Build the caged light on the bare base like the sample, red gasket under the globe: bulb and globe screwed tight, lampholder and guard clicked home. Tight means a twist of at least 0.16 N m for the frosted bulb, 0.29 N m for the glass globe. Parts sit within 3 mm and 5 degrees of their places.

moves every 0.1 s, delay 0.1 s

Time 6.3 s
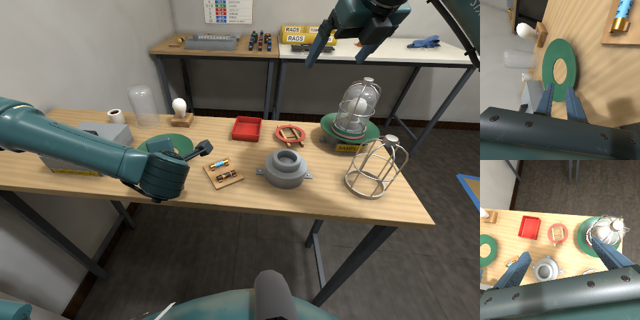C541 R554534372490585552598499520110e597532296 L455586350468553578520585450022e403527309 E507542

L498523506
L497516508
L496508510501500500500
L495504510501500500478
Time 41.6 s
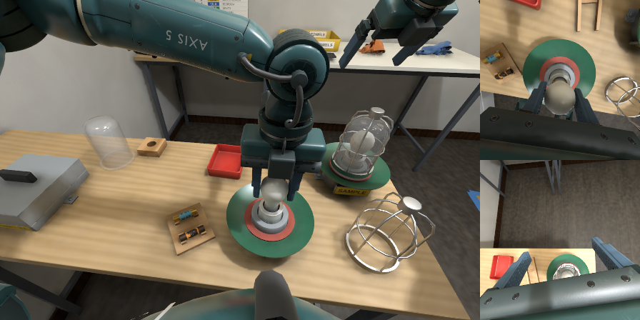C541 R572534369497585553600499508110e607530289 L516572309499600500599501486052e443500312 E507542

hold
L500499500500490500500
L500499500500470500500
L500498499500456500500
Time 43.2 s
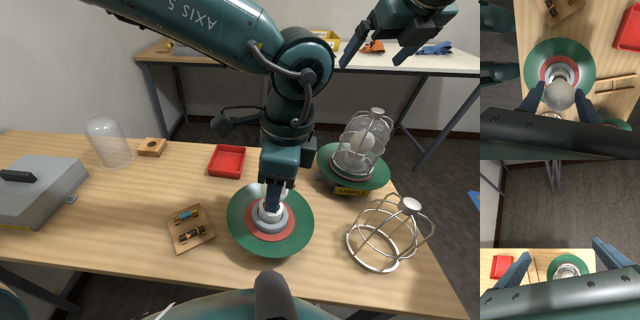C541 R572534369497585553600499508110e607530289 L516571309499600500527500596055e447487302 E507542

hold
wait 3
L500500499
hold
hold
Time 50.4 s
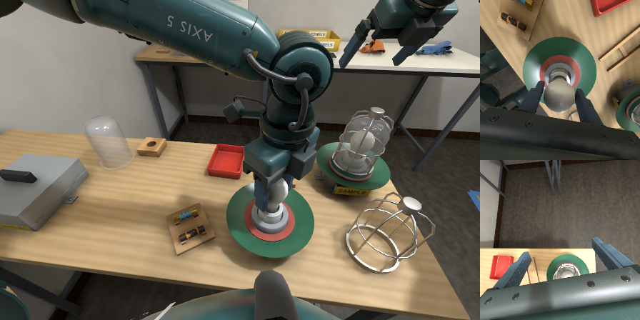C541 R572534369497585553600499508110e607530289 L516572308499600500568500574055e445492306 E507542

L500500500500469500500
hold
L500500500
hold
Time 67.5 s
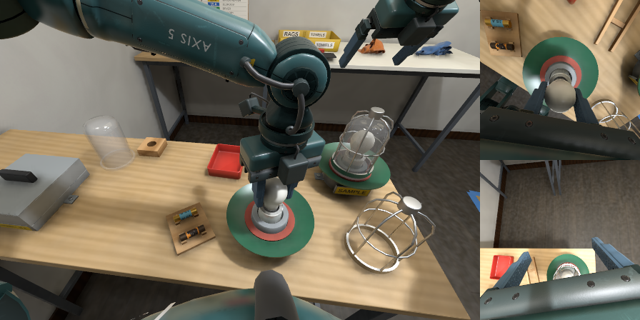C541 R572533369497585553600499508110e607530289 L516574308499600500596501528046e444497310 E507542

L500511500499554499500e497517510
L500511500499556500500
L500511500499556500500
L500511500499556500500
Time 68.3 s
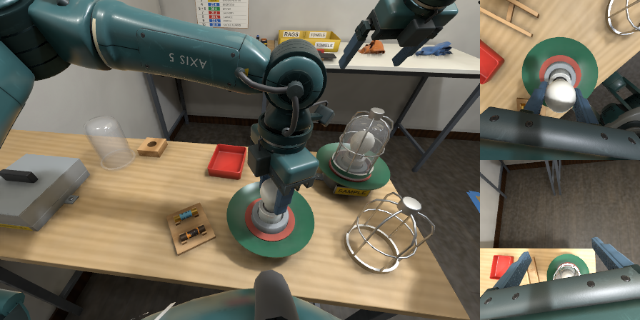C541 R572534369497585553600499508110e607530289 L516574309499600501516501401046e442510317 E507542

L501512499498557501500e501515505
L501512499499556501500
L501512499499556501500
L500512499498556501500
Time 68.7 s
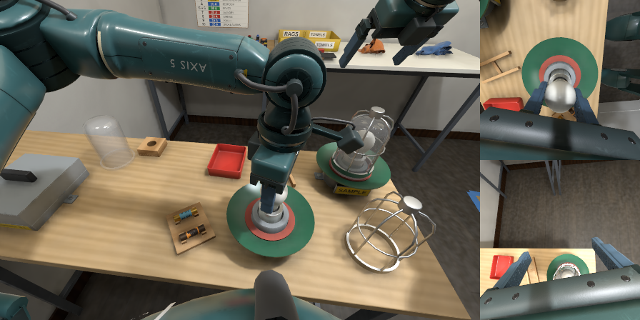C541 R572533369497585553600499508110e607530289 L516573309499600501447500415046e441513318 E507542

L500512498498557501500
L500513498499557501500
L500513498499556501500e502514504
L500513498499556501500e502512503
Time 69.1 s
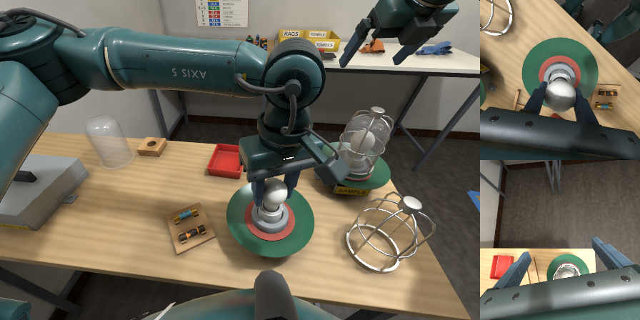C541 R572533369497585553600499508110e607530289 L516574309500600501402500481046e441519319 E507542

L499513498499557501500e502513503
L499513498499554502500e503513503
L499511499499536501500
L499509499499517501500
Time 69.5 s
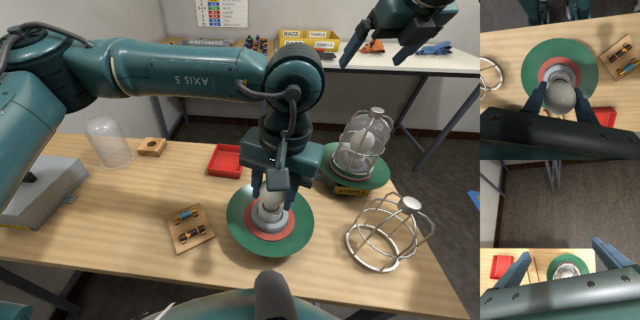C541 R572533369497585553600499508110e607530289 L516575309499600501415499553047e442522320 E507542

hold
hold
L499512499499505500500
L499516499499507500500
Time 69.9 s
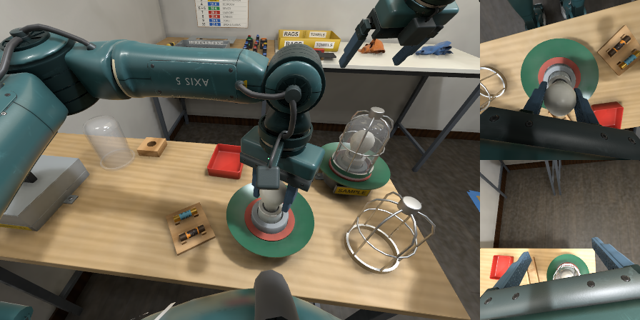C541 R572533369497585553600499508110e607530289 L516575309499600501417499556046e442522320 E507542

L499517499499512501500
L499516499499517501500
L499516499499514501500
hold
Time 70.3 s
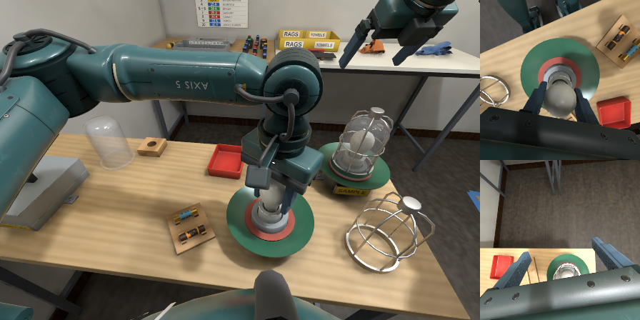C541 R572533369497585553600499508110e607530289 L516576309500600501426499567047e442524321 E507542

hold
L499507499499502501500
L499502499499500501500
L499500499
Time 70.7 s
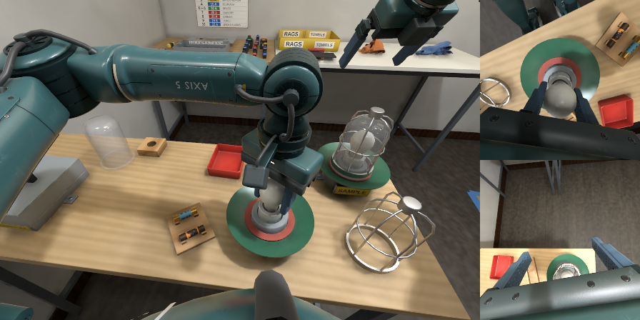C541 R572533369497585553600499507110e607530289 L516576308499600501427499568046e441524320 E507542

hold
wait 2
L500498499
L500497500499500501500
L500496500
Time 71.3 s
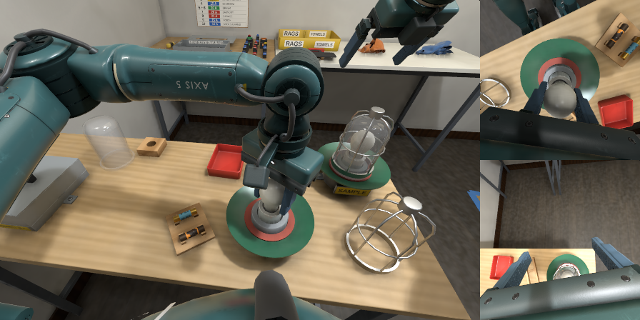C541 R572533369497585553600499508110e607530289 L516576308499600500427499568046e442524320 E507542

hold
hold
L500498500
L500500500501500500529
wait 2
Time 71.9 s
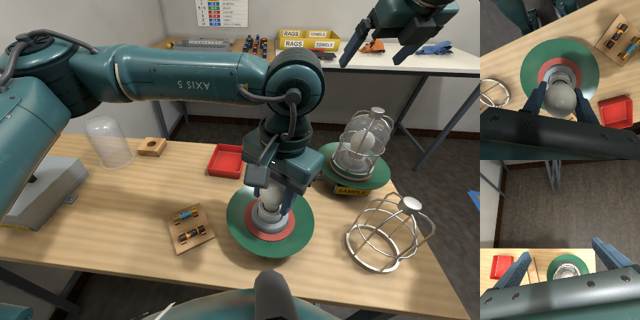C541 R572533369497585553600499508110e607530289 L516576308499600500427499568052e442524320 E507542

hold
hold
hold
hold
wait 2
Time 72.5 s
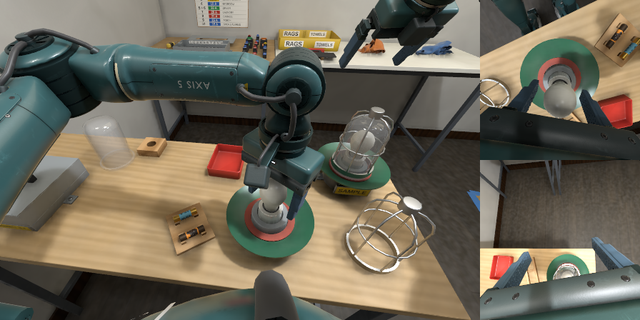C541 R572533369497585553600499508110e607530289 L516576308498600500427499568075e442524320 E507542

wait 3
L500500500500497500500
L500500500500478500500
L500500500500457500500
L500500500501446500500
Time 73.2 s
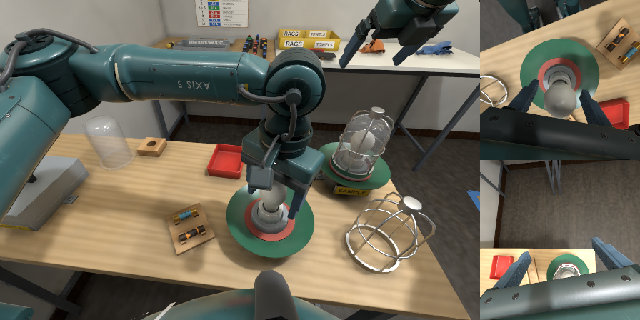C541 R572533369497585553600499508110e607530289 L516576308498600500418499558075e442523320 E507542

L500498500501448500500e499487497
L500484499500467499500
L498469501500487500500
L491461506500494500500
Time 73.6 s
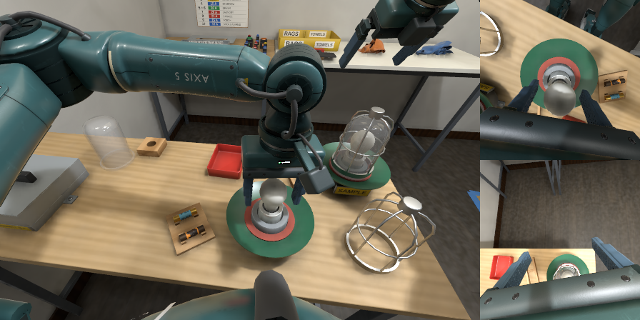C541 R572534369497585553600499508110e607530289 L516573308499600500400499494075e441518319 E507542

L482461511500491500500
L472464516500486500500
L465468520500483500500
L462470522500482500500
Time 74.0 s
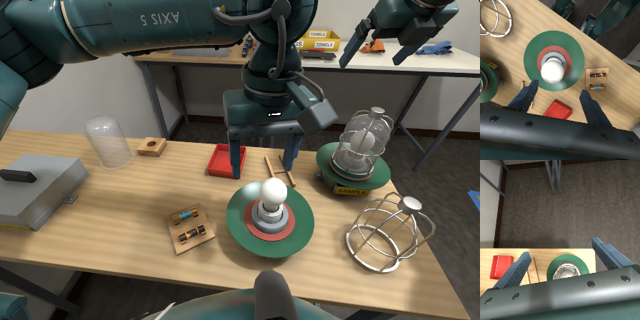C541 R572533369497585553600499508110e607530289 L509557313499600500402499480075e434511316 E507542

L461472523500482500500
L461473524500481500500e470489485
L460475524500481500500e471483481
L459477524500481501500e473486481
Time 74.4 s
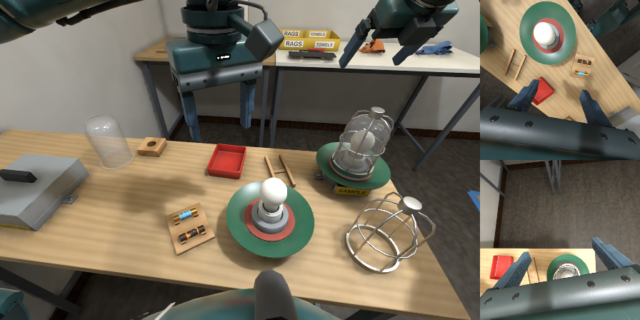C541 R572533369497585553600499508110e607530289 L492544323500600500411500453075e420508311 E507542

L458479524500481501535e477490483
L457481526500481500500e479489481
L457483526500482500500e481489481
L457485526500482500500e485490483
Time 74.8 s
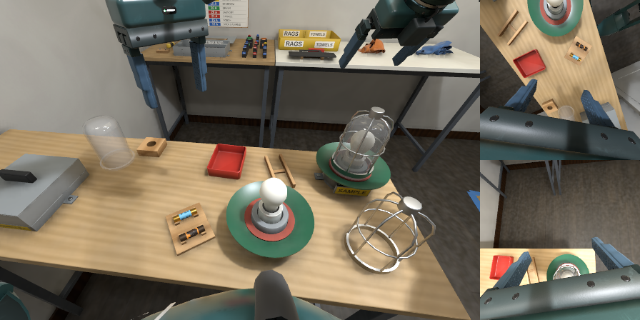C541 R572533369497585553600499508110e607530289 L472534335500600499431499428089e407501301 E507542

L456487526500481501500e487492486
L455490527501481501500e489495489
L455492527501481501500e492495490
L455495527500482500500e495497493
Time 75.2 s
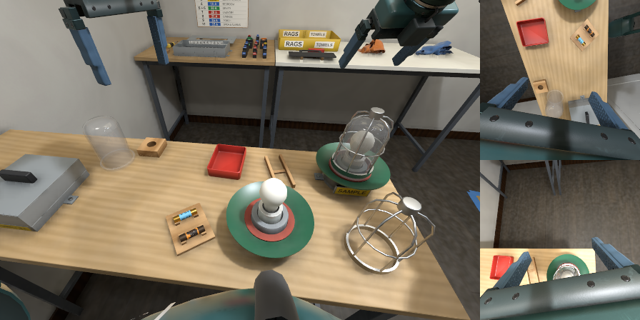C541 R572534369497585553600499508110e607530289 L453529347500600500454500411110e403499296 E507542

L454497527500482500500e497501497
L454501527501481501500
L455504527501481501500
L456509527500481501500
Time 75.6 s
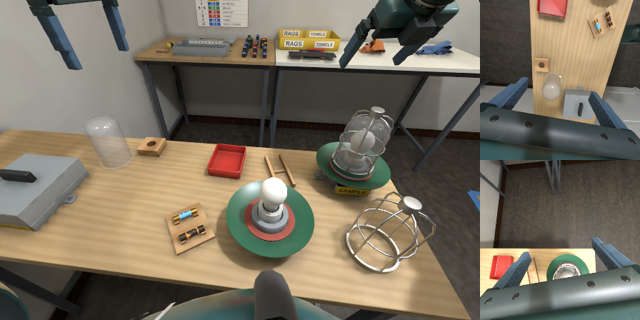C541 R572533369497585553600499508110e607530289 L436527357500600500477500403110e402499295 E507542

L457514526500481501500
L459521525500481501500
L461527523501481500500
L467535520501482500500
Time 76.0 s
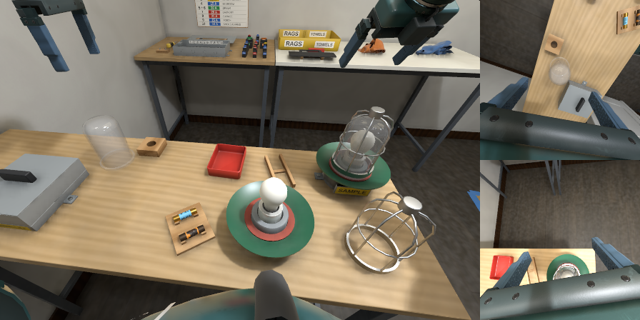C541 R572533369497585553600499508110e607530289 L415534369500600499509500400110e403505300 E507542

L474541516501482501500
L484542511500484501500
L491540506500488500500
L496533502500493500500
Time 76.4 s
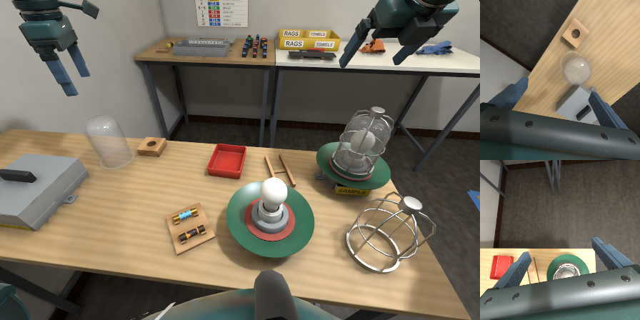C541 R572533369497585553600499508110e607530289 L406549375500600500531500405110e401511302 E507542

L499524500
L500512500
L500504500
hold
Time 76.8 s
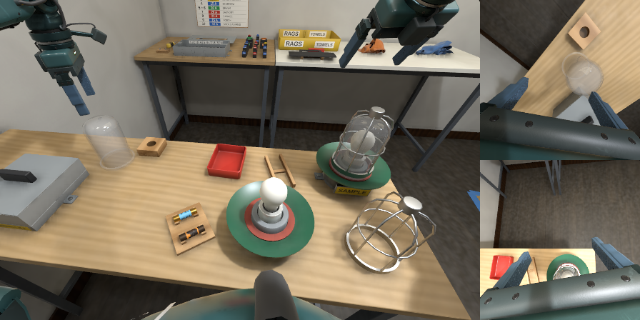C541 R572533369497585553600499508110e607530289 L405560376500600500537500407110e398515302 E507542

hold
L509493490
L517487480
L520489476
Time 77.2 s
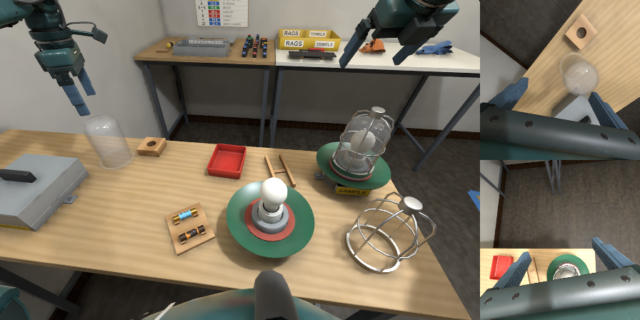C541 R572533369497585552600499508110e607530289 L407558373500600500537500407110e397515300 E507542

L517497479
L510507487
L504512495
L501510499
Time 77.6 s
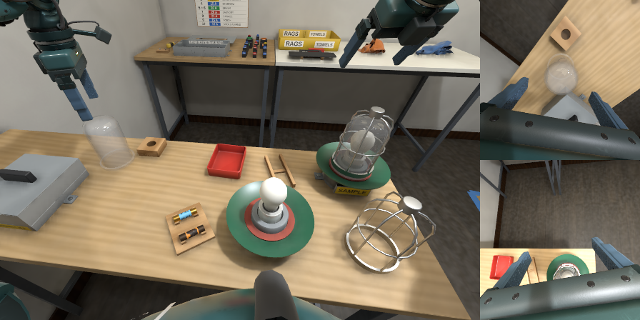C541 R572533369497585553600499508110e607530289 L413558366499600500537500407110e391514294 E507542

hold
hold
hold
L500511500500499499500
L499522499500499499495e496505498
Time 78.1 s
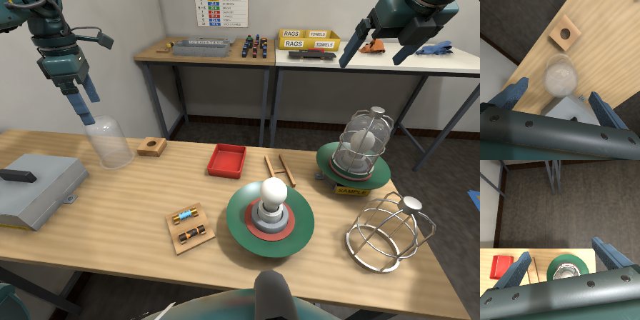C541 R572533369497585553600499508110e607530289 L413560366500600500537500407110e391515294 E507542

L499529499
L499530500500500500495
L500530499500500500495
L500527499500500500495
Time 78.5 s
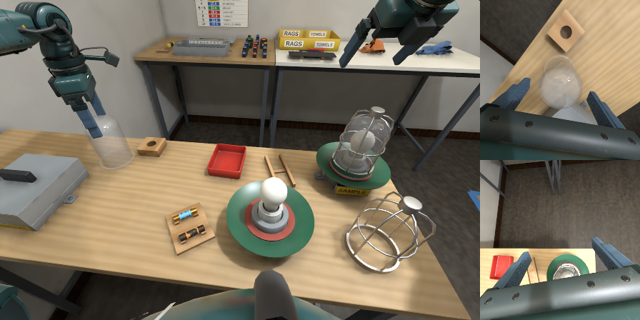C541 R572533369497585553600499508110e607530289 L413571365501600500538499407103e389518294 E507542

L500520500
L500515500
L500511500
L500509500500500500495
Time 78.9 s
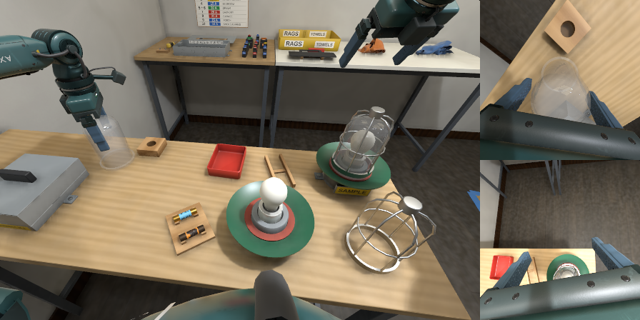C541 R572533369497585553600499508110e607530289 L413580365501600500538499407098e388521294 E507542

L500505501
L500503500500500500495
L500502500
L500501500500500500495
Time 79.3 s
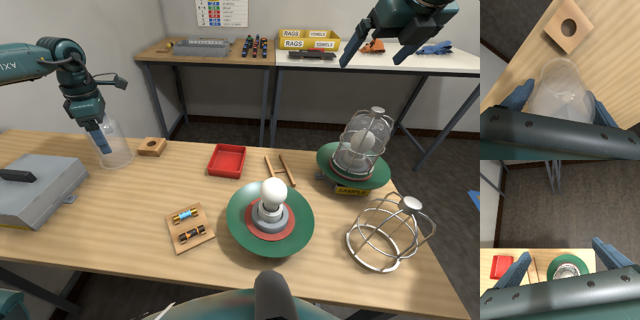C541 R572533369497585553600499508110e607530289 L413583365501600500538499407088e388522294 E507542

L500500500
L500500500500500500495
hold
L500498500500500500495
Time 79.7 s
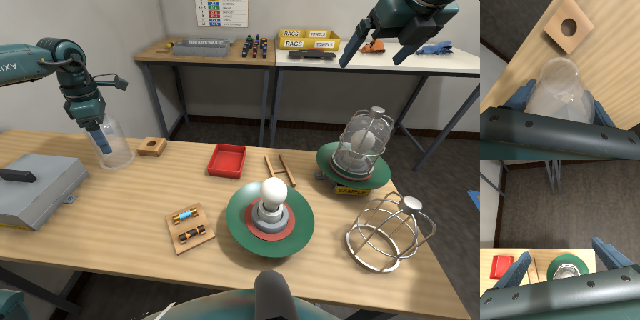C541 R572533369497585553600499508110e607530289 L413583365500600500538500407083e388522294 E507542

L500487500
L502473499500499500500
L508466496500497500500
L515467492500493500500e502485497
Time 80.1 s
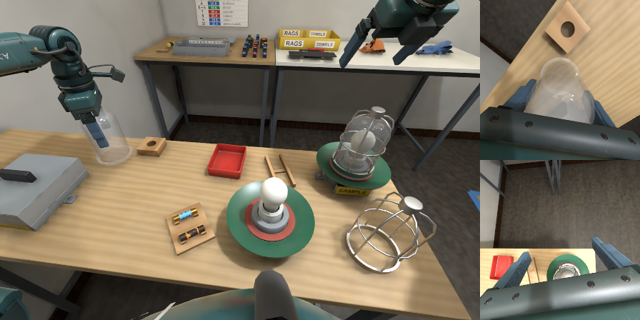C541 R572533369497585553600499508110e607530289 L413577365500600500539500408083e388521294 E507542

L525469487500488500500e502483496
L534469482500484500500
L539471480500482500500
L540473479500481500500
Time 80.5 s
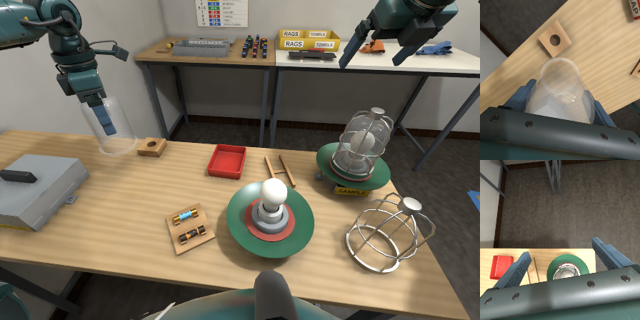C541 R572534369497585553600499508110e607530289 L425564359500600500556500417083e389515292 E507542

L541475479500481500500
L542476478499481500500e511482501
L543478478499481499500e514480502
L543479478500481500500
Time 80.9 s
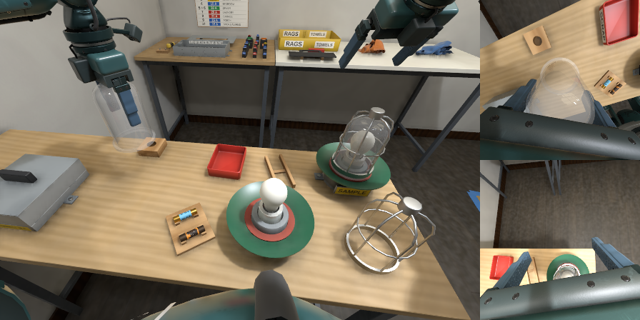C541 R572534369497585553600499507110e607530289 L442554349500600500577500436083e392508292 E507542

L543481477500482500500
L543482477500482500500
L544483477500481499500
L544485477500481499500e524478503
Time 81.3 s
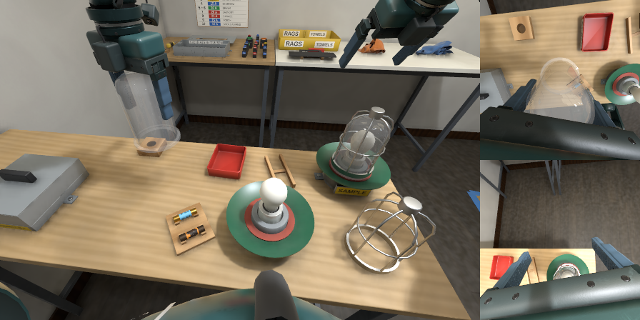C541 R572533369497585553600499508110e607530289 L461546339500600500591500459083e399500294 E507542

L545486477500481500500e527477502
L545487476499481500500e530478502
L545488476499482500500e531479501
L545490477500482500500e533479499
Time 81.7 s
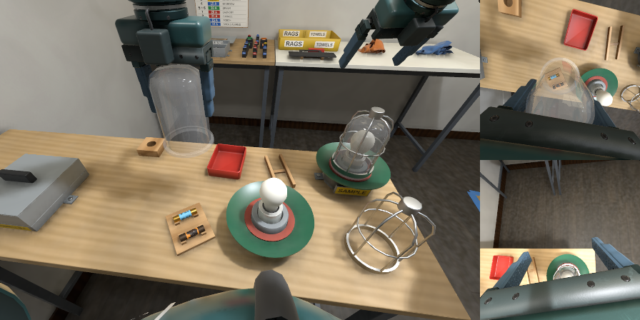C541 R572534369497585552600499507110e607530289 L482541327500600500599500490083e414488295 E507542

L545491477500481500500e535480498
L546491476500481499500e536482496
L546492476500481499500e537483494
L545494476500482500500e539485493
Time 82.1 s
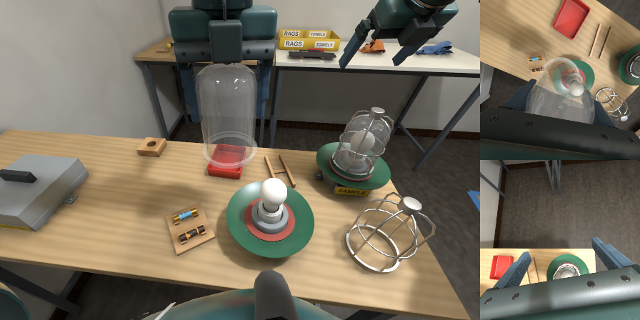C541 R572534369497585552600499507110e607530289 L500538318500600500599500514083e426482294 E507542

L541499478500484500500e537488493
L534504482500486500500
L520511490500491499500
L507515496
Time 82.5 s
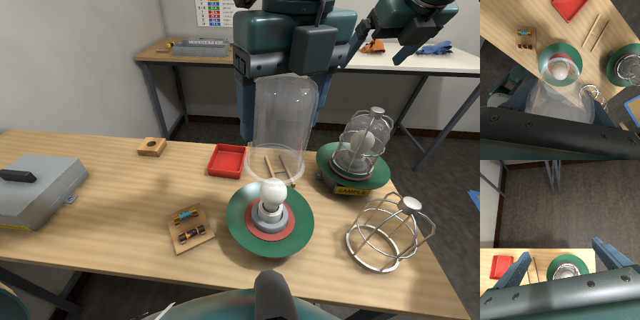C541 R572534369497585553600499508110e607530289 L516539309499600500593501536083e442477291 E507542

L500511500
hold
L499499500
hold
L499501500
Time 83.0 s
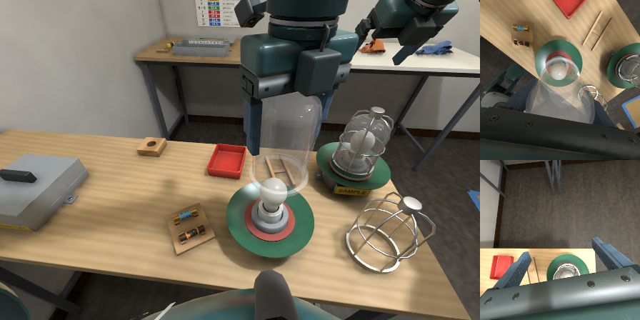C541 R572533369497585553600499508110e607530289 L516543309500600500593500537083e443477292 E507542

L499509499500500501500
L499518499
L500526500499500501500
L500530500
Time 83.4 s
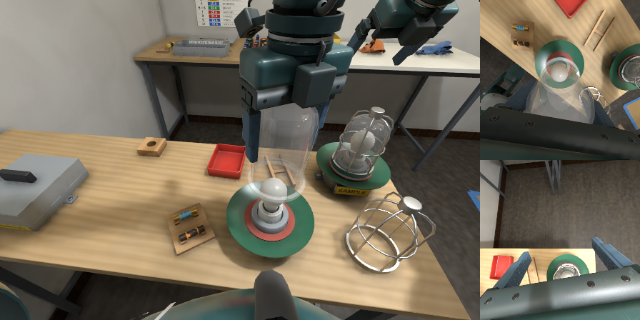C541 R572533369497585553600499508110e607530289 L516548309499600500593501537083e444479294 E507542

L500532499
L499530499
L499524500
L500517500
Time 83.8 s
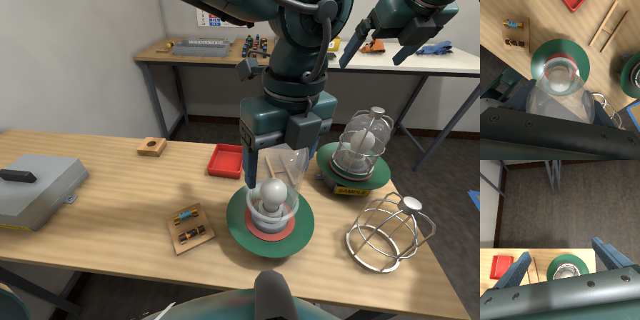C541 R572534369497585553600499508110e607530289 L516561309499600499593502537083e446482297 E507542

L500508500
L500502500
hold
hold
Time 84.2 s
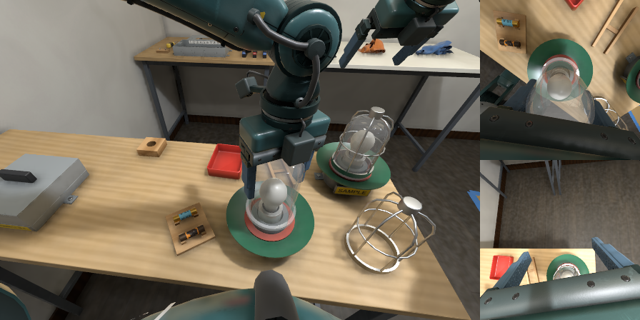C541 R572533369497585553600499508110e607530289 L516566309499600499593501537083e447483298 E507542

L500505499501500500500
L501510499
L501511499
L500508500500503500500
